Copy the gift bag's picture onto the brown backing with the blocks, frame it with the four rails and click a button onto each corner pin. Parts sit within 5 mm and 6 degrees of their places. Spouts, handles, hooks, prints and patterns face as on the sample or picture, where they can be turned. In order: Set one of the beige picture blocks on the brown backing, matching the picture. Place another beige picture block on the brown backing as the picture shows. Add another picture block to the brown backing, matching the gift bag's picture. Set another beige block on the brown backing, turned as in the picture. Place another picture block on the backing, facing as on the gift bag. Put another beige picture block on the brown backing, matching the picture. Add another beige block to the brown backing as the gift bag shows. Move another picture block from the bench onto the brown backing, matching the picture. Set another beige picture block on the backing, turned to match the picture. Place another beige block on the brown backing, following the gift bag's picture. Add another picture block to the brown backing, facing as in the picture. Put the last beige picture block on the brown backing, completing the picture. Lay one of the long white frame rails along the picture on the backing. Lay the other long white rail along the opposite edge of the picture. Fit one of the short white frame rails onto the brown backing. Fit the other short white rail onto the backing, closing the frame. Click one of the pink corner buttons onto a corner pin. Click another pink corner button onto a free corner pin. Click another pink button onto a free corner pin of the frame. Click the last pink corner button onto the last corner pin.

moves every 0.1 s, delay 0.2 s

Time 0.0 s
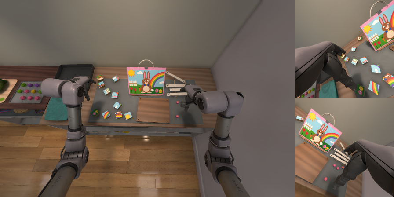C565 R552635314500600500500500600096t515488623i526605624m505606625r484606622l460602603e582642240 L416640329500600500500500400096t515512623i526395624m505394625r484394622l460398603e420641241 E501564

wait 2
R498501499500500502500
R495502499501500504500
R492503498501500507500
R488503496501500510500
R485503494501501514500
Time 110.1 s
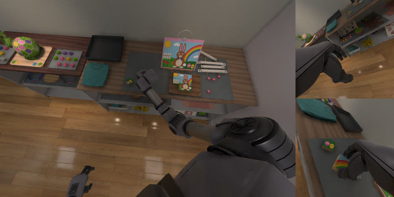C569 R489687360500600501448499585046t514516624i523577626m505577626r489540561l473538555e543647270 L423683201500600500515500401060t515491624i524416626m505416626r489460566l473462559e449604105 E461569

R563495507500511500500r500501497l500501498
R563495507500511500500
R563496508500511500500
R564497508500511500500r500501499l500501499
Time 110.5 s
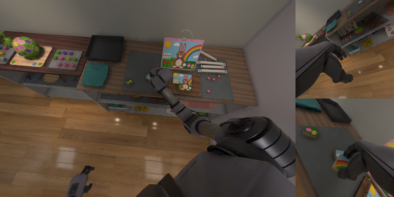C569 R515684363499600500462499592045t515516624i523576625m505576626r488541558l473538553e564649272 L423683201500600500515500401060t515491624i524416626m505416626r489460566l473462559e449604105 E461569

R563497507499511499500
R562498507499511499500
R562500507500511500500r500501499l500501499
R564503508500511500500
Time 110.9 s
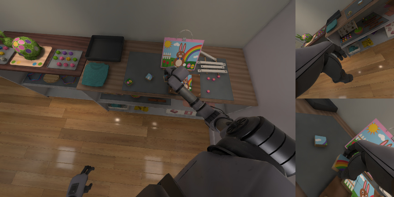C569 R542683366500600500477500597045t515516624i523576625m505576626r488542557l472539552e592644275 L423683201500600500515500401060t515491624i524416626m505416626r489460566l473462559e449604105 E461569

R564505507500511500500
R563507508500511500500
R562508507500510500500
R560510507500510499500
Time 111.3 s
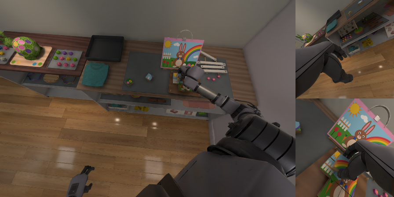C569 R568684370500600500493500600045t515516624i523576625m505576626r488543556l472540551e617627280 L423683201500600500515500401060t515491624i524416626m505416626r489460566l473462559e449604105 E461569

R557510506500510499500
R547510505500509500500
R536507504500507500500
R520504503
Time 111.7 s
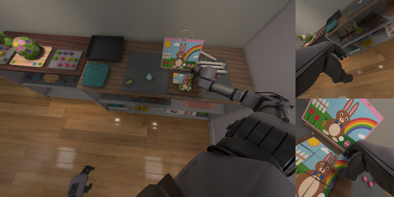C569 R593688373500600500507500600045t515516624i523576625m505576626r488543556l472540551e630609284 L423683201500600500515500401060t515491624i524416626m505416626r489460566l473462559e449604105 E461569

R507501501
R501501500
hold
R500501500
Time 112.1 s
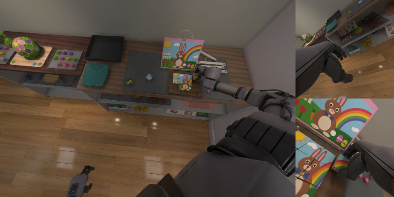C569 R600690374500600500512500599045t515516624i523576625m505576626r488543556l472540551e632605285 L423683201500600500515500401060t515491624i524416626m505416626r489460566l473462559e449604105 E461569

R499508500501500500500
R499515500
R497517500
R497513501
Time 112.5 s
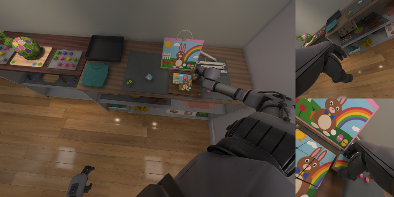C569 R600692374500600500512500599045t515516624i523576625m505576626r488543556l472540551e632607284 L423683201500600500515500401060t515491624i524416626m505416626r489460566l473462559e449604105 E461569

R498507501
hold
hold
Rt501514498i500493499m500493498
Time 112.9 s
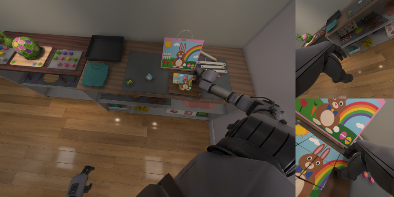C569 R599697374500600501512500599045t515516624i523576625m505576626r488543556l472540551e627616281 L423683201500600500515500401060t515491624i524416626m505416626r489460566l473462559e449604105 E461569

Rt500505500i500498500m500498500
Rt500499500i500501500m500501500
hold
Ri500501500m500501500
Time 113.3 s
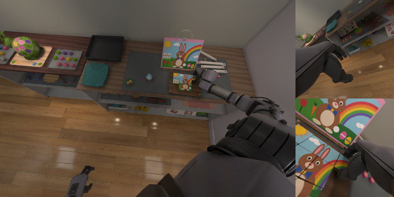C569 R599697374500600501512499599046t515515624i523576625m505576626r488543556l472540551e627616281 L423683201500600500515500401060t515491624i524416626m505416626r489460566l473462559e449604105 E461569

R500498500t500499500i500501500m500501500
R500487500t500497500i500503500m500503500
R496476500t500494500i501506500m500507500r500499503l500499502
R481473502500502500500t500496500r500498506l500499504
R462479502500505500500m500503500r500498507l500499504
